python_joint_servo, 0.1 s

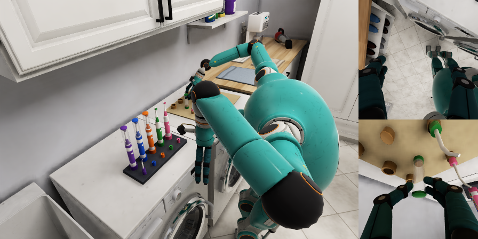R joints 51 103 -54 102 -65 37 64, 498 -436 97, 50 29 -82, -53 85 -2, 21, tips 0 -19 146, 12 19 147, -12 20 146. L joints 69 112 -20 136 -50 100 -34, 246 312 277, 0 1 -100, 0 -100 -1, 126, tips 0 75 145, 12 -74 147, -12 -74 147. Torso joints 466. Base. Camera 161 804 772, 26 -79 -55, -96 -26 -7
right.servo_j([0.887, 1.796, -0.944, 1.786, -1.139, 0.652, 1.112])
right.gripper.move(0.021)
right.move_thumb(0.000, -0.019, 0.146)
right.move_index(0.012, 0.019, 0.147)
right.move_middle(-0.012, 0.020, 0.146)
left.servo_j([1.206, 1.952, -0.341, 2.370, -0.865, 1.743, -0.596])
left.gripper.move(0.126)
left.move_thumb(0.000, 0.075, 0.145)
left.move_index(0.012, -0.074, 0.147)
left.move_middle(-0.012, -0.074, 0.147)
torso.move(0.466)
base.move(0.000, 0.000, 0.000)

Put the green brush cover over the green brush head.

right.gripper.move(0.006)
right.move_thumb(0.000, -0.012, 0.143)
right.move_index(0.012, 0.013, 0.146)
right.move_middle(-0.012, 0.015, 0.145)
